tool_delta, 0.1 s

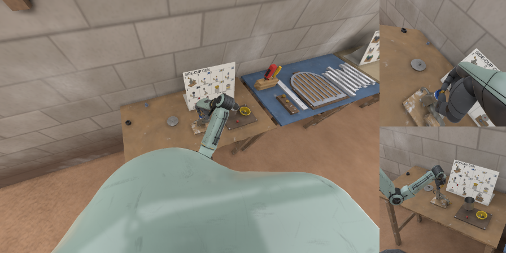R 80 701 488, 0 100 0, -60 0 80, 2, tips 23 40 129, 25 68 132, 8 54 85, -14 50 76. Base. Camera 863, 0 87 49, 100 0 0

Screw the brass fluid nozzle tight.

R501500501500500500506t500497499i501505499m500500500r500500499 B500500500
